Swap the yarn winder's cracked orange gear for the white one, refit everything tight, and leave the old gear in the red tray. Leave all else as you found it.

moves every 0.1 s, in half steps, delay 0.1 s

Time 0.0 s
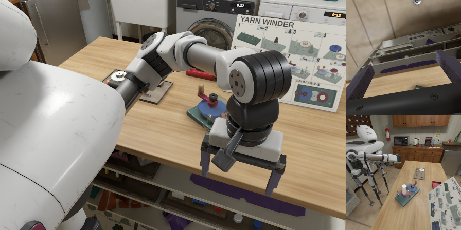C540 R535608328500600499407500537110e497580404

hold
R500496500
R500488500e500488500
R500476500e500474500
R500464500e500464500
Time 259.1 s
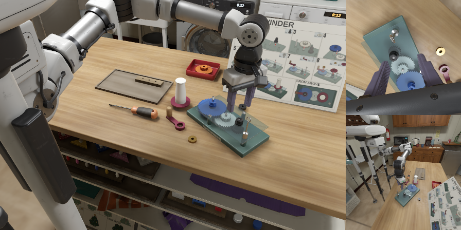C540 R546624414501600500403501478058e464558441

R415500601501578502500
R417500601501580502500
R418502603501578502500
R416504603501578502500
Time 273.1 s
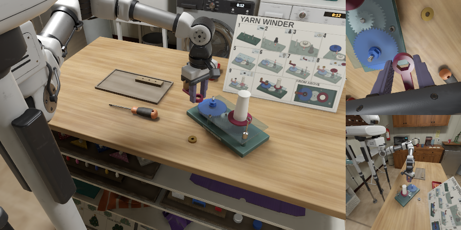C540 R530635435500600499422499438035e444561447

R550512524502500499500
R526510512
R507504504
hold
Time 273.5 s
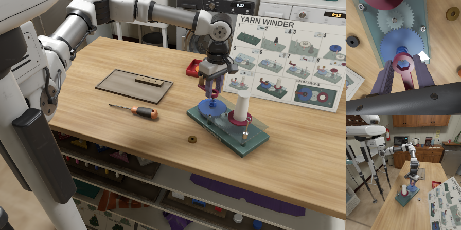C540 R539636439500600499421500438035e451563446

hold
R500524500e505504503
R500544500
R500542500
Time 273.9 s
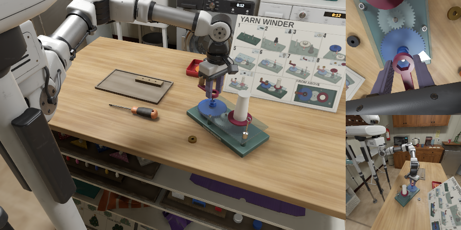C540 R539641439500600500422500438035e451564447

R500528500
R501516502
R500516500
R500512500
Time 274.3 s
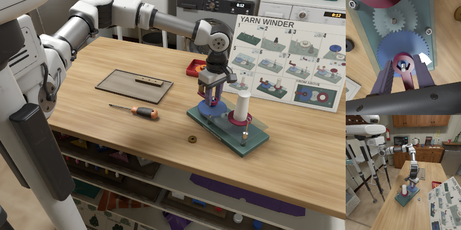C540 R539645439500600499422500438035e452567447

hold
hold
R500502500500500500515
hold
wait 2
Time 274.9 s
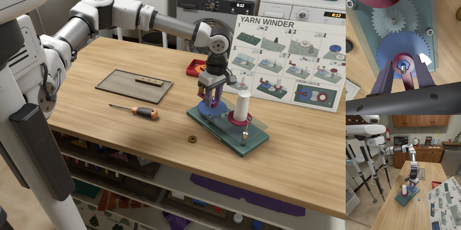C540 R539646439500600499422500438035e452567447

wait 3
R500500500
hold
hold
R500468500
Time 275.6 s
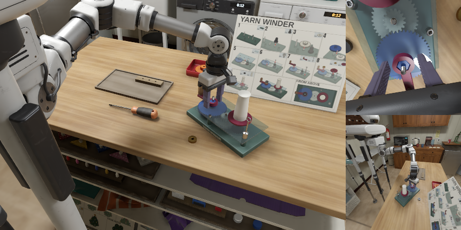C540 R539646439500600500422500438050e452567447

R499436498500498500496
R490430484500494500500
R479446466500488500500
R462470442501482502500
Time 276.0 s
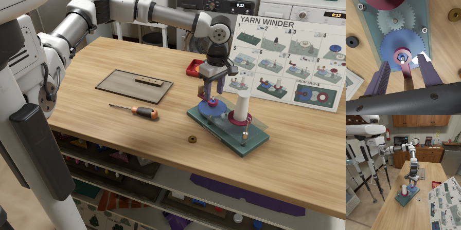C540 R537634436501600500424500434046e449560447

R447492419501480502500
R441514408500478500500
R442532408500478500500
R451558424500478500500
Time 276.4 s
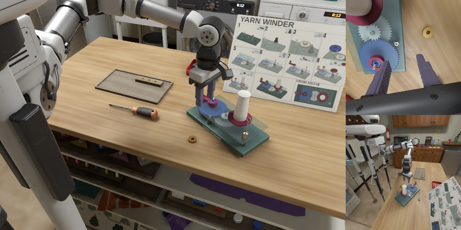C540 R527634420500600500434500425046e443555447

R464576443500478500500
R481574466498482501500
R492558486498488501500
R497532495
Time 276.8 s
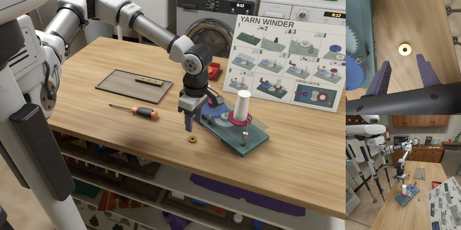C540 R521650409500600500446500416046e445561448

hold
R500500500
hold
hold
hold
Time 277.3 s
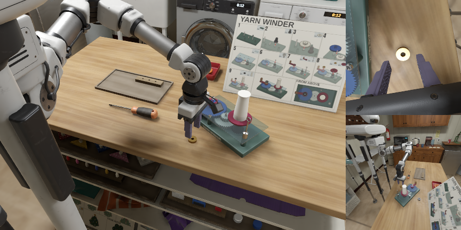C540 R521651409500600500447500415046e445562448

R500528500500498500496
R501552502
R502550501
R502530499
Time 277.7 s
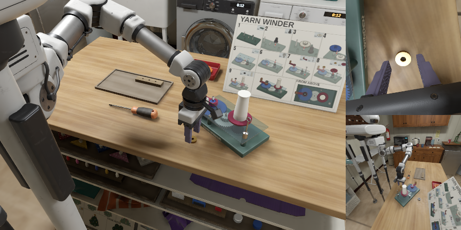C540 R521659409500600500447500415046e447566448

R500512500
hold
hold
R500500500500500500476
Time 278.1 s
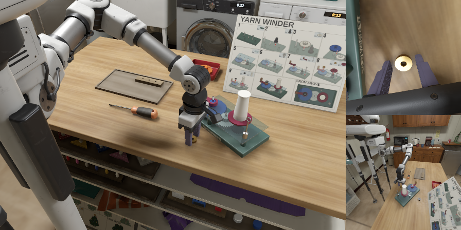C540 R521661409500600500447500415042e447567448

hold
hold
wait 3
R500492500
R500482500500496500500
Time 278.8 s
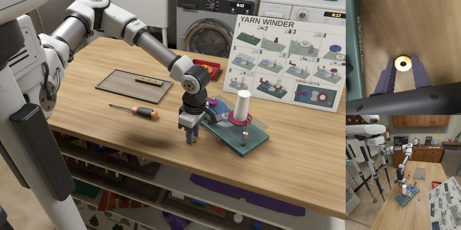C540 R521661409500600500447500415028e447567448

R501458504500474500500
R504436509500446500500
R516418523500422500500
R528410542500406500500
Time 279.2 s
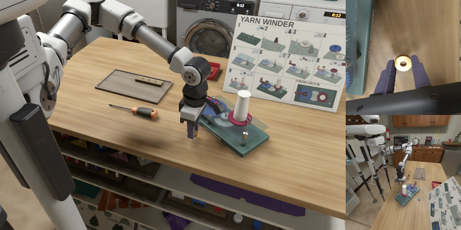C540 R522650410500600500472500404028e445560447

R540422564500398500500
R548442578502398499500
R556464587502400499500
R557482590500404500500
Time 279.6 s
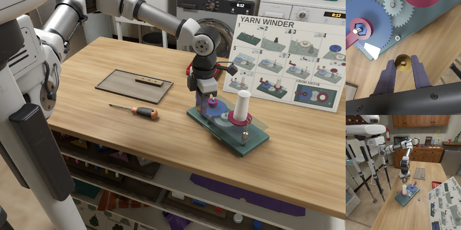C540 R530635425500600500544500410028e446553445

R547500575500420500500
R530512552502440499500
R515512527502468499500
hold
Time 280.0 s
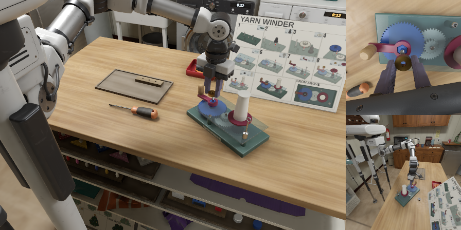C540 R539636439500600500585500447028e452555445

hold
R500500500502500499500
R500500500
R500500500500500500500
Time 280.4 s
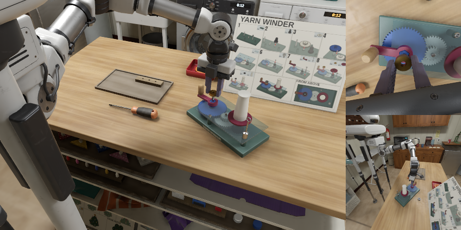C540 R539636439500600500585500447028e452554445

hold
R501504498
R503508495
R501514496
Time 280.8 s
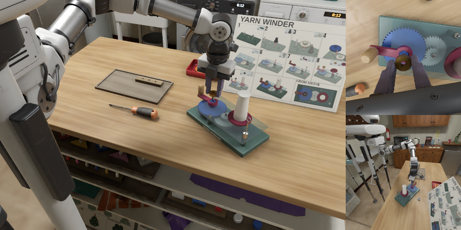C540 R539637439500600500585500447028e452555445

R499516498
R500518500
R500518500
R500518500
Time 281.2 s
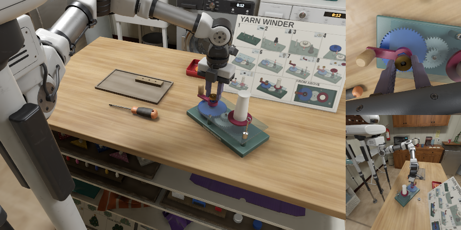C540 R539640439500600500585500447028e453557445

R500516500
R500510500
hold
hold
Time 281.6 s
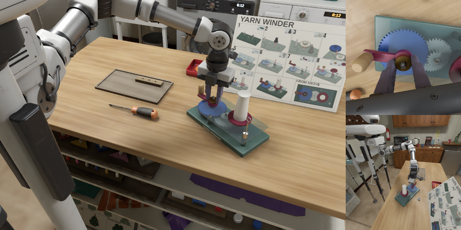C540 R539643439500600500585500447028e453558445

R500500500500500500514
hold
hold
hold
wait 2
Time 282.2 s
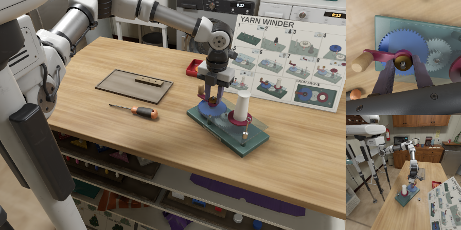C540 R539643439500600500585500447042e453558445

hold
hold
R500478500
R504458501500496500504
R525452508500478500500
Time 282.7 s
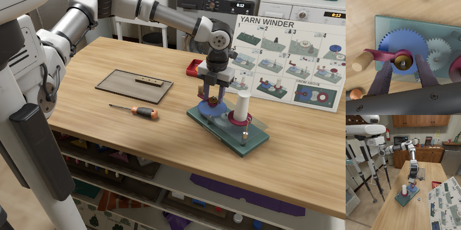C540 R540640439500600500585500447042e453556445

R550464518500456500500
R587486531500436500500
R610512539500422500500
R609548537500416500500
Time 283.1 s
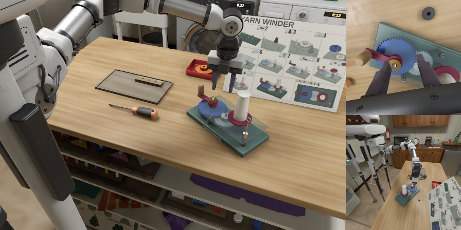C540 R553634444500600500598500481046e468558440

R591574532500416500500
R557580520502430499500
R525570510502448499500
R507542504501472498500
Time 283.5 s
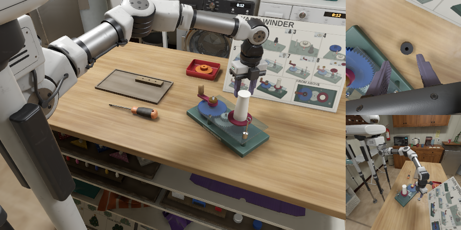C540 R569648449499600499593501536046e483570433

hold
hold
R500502500
hold
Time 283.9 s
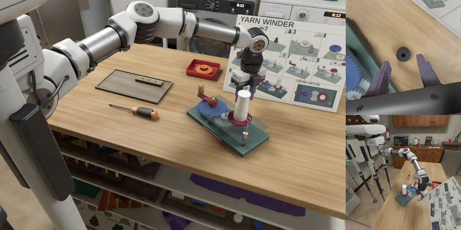C540 R569652449500600499590500543046e483571433

hold
hold
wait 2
R500502500500484500500
R500500500500466500500
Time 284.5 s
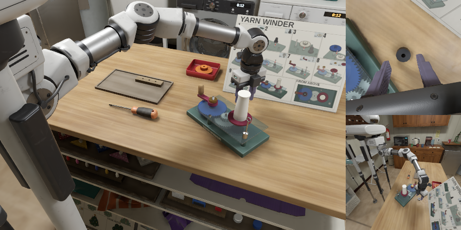C540 R569652449500600499588500547046e483571433

R500500500500450500500
R500500500502440501500
R500500500502446501500
R501500502500460500500
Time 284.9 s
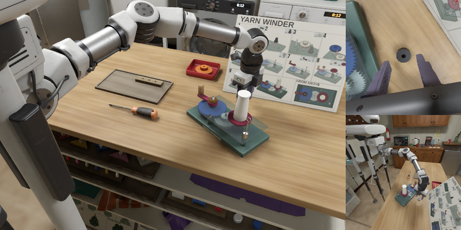C540 R569652449500600500567500574046e484570432

R500500500500478500500
R500500500500492500500
hold
hold
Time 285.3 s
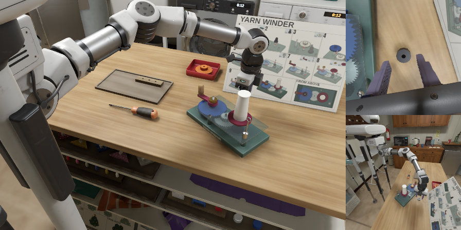C540 R569652449500600500556500583046e484570432

hold
R500520500500502500496
R500538500
R500544500
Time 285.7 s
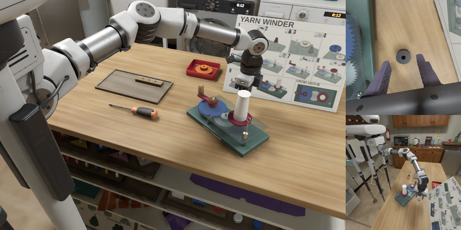C540 R569656449500600500557500582046e484572432

R500536500
R500520500
hold
hold
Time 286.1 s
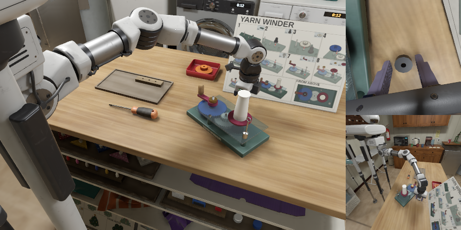C540 R569661449500600500557500582042e485575432

R500500500499500498477
hold
R500500500500500500500
hold
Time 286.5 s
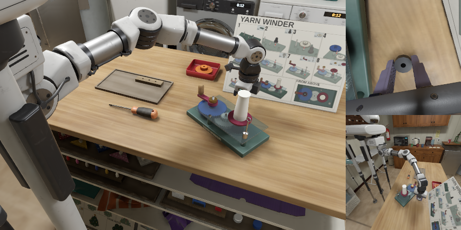C540 R569661449500600500557500582029e485575432

hold
hold
R498492501
R498482501
R498460499500498500500
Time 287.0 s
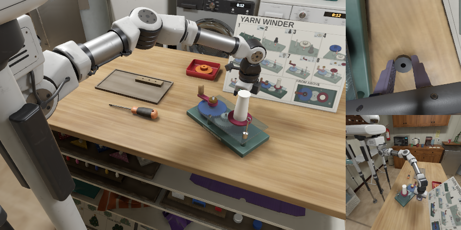C540 R569660450500600500557500582029e484574432

R493438498500496500500
R480418493500492500500
R459412486498492501500
R436420478498492501500
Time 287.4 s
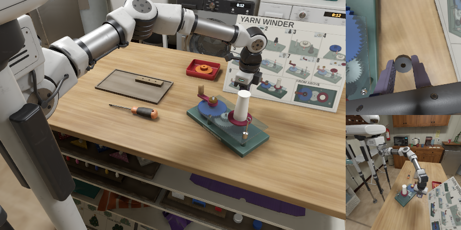C540 R565644448501600500553499585029e478562435

R420438472499492502500
R409462468499492502500
R406482467499492502500
R422500471498492501500
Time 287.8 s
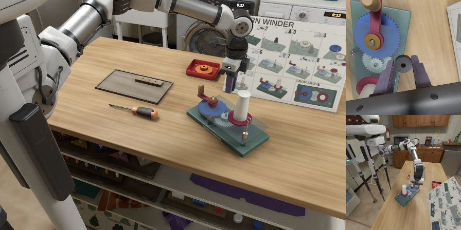C540 R549634442500600500548500587029e460548440

R445512479
R472512489
R491506496
hold
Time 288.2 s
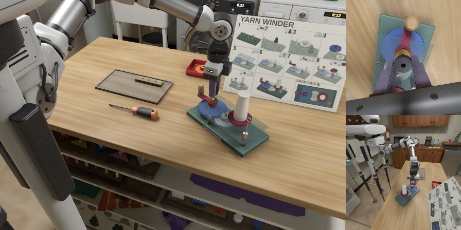C540 R539636439500600500546500589029e454546441

hold
R501504502
R502510501
R502518501
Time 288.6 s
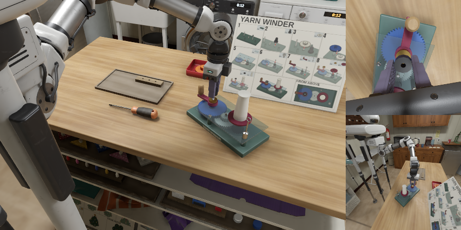C540 R540637439500600500546500589029e455546441

R500522500
R500516500
hold
R501504502500498500500
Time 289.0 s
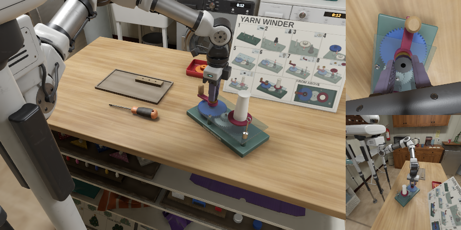C540 R540639439500600500546500589029e455548441

hold
hold
R501504502500548500500
R501504502500596500500
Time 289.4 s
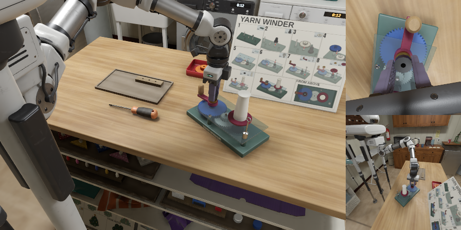C540 R540639439500600500565500576029e455548442

R501504502500616500500
R501504502500618500500
R501504502500620500500
R501502502500620500500
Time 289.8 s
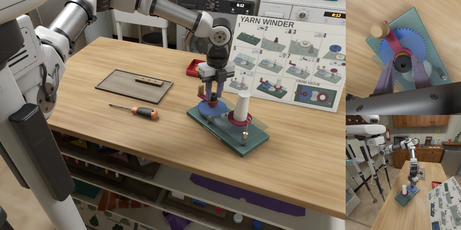C540 R539639439500600500600500500029e453554444

R501502502500620500500
R502502501500618500500
R502502501500618500500
R502502501500620500500
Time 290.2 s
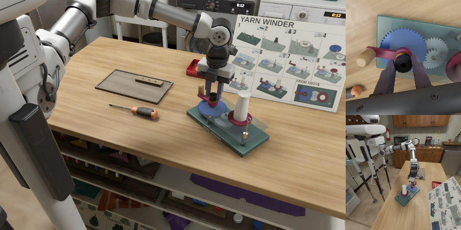C540 R539639439501600500573499432029e452558446

R502502501500620500500
R502502501500620500500
R502502501500620500500
R502502501500618500500
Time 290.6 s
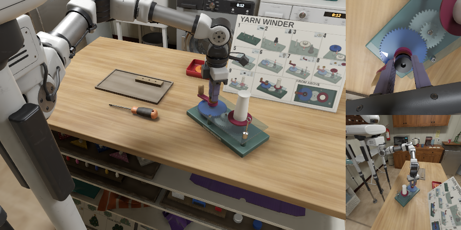C540 R539640439500600499494499400029e451562447

R502502501502618499500
R502502501502620499500
R504502499500620500500
R504500499500618500500
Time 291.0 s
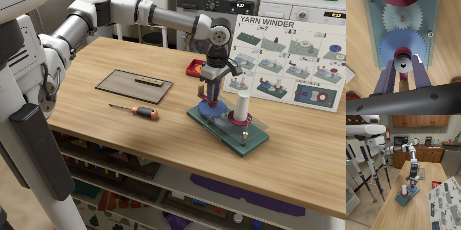C540 R539640439500600500414499448029e451565447

R502500499500618500500
R502500499499620498500
R502500499499620498500
R502500499499618498500
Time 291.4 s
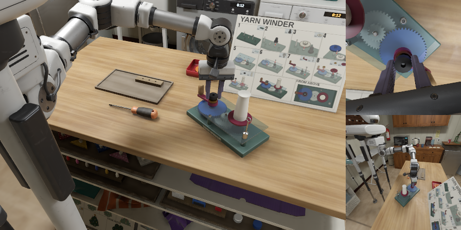C540 R539640439500600500402500522029e451568448

R502500499499618498500
R502500499499618498500
R502500499498618501500
R502500499498610501510
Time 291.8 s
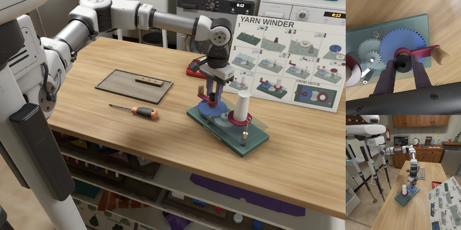C540 R539640439499600500463500593029e451570448

R502500499498570499507
R500500500499526498500
hold
R500500500
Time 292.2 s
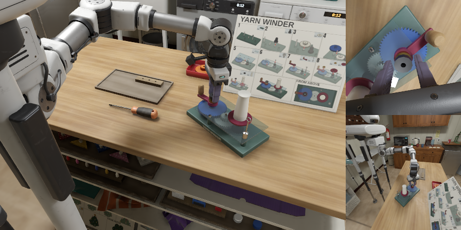C540 R540640439500600500483500599036e450571448

hold
hold
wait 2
R500500500500450500500
R500500500500400500500
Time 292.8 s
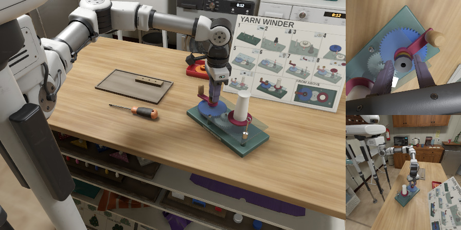C540 R540640439500600500470500595036e450570448

R500500500500380500500
R500500500500378500500
R500500500500378500500
R500500500500378500500
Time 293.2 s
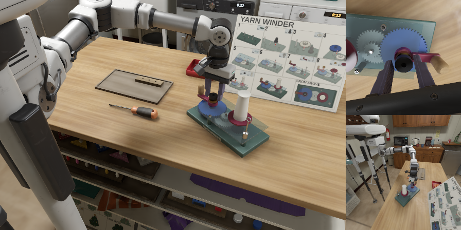C540 R540640439500600500403500526036e451568448

R500500500500378500500
R500500500500378500500
R500500500500378500500
R500500500500378500500
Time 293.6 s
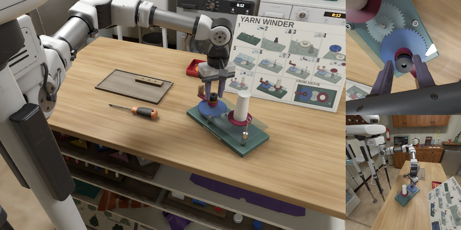C540 R540640439500600500414500450036e451566447

R500500500500378500500
R500500500502378499500
R500500500502378499500
R500500500500378500500
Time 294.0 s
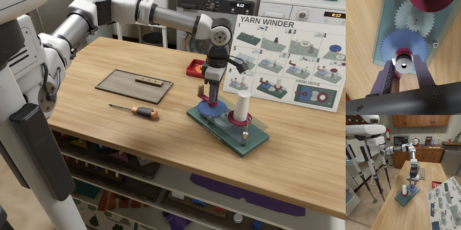C540 R540640439500600500497500400036e452563447

R500498500500378500500
R500500500500378500500
R500500500500378500500
R500500500502378499500
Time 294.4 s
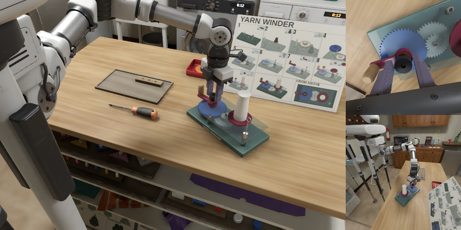C540 R540640439500600500576500435036e452559446

R500500500502378499500
R500500500500378500500
R498498501500378500500
R500500500500386500485
